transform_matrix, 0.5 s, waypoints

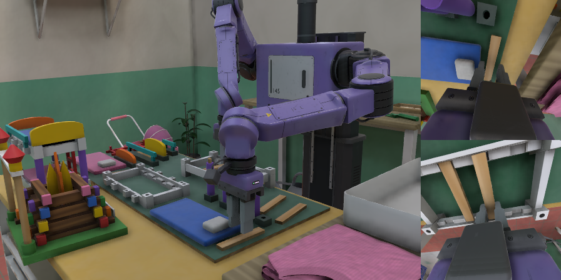R 381 -27 55, 4 0 -100, 4 -100 0, 20. L 630 315 49, 1 0 -100, 0 100 0, 30. Base. Camera 1152 918 440, -58 -78 -25, -80 60 -3
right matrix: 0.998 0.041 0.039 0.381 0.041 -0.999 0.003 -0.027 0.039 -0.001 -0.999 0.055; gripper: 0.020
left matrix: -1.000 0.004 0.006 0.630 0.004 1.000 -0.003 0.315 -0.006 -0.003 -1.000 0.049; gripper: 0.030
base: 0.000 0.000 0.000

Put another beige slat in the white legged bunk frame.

right matrix: 0.999 0.042 -0.003 0.383 0.042 -0.999 -0.001 -0.027 -0.003 0.001 -1.000 0.053; gripper: 0.000
left matrix: -1.000 0.004 0.005 0.630 0.004 1.000 -0.003 0.315 -0.005 -0.003 -1.000 0.049
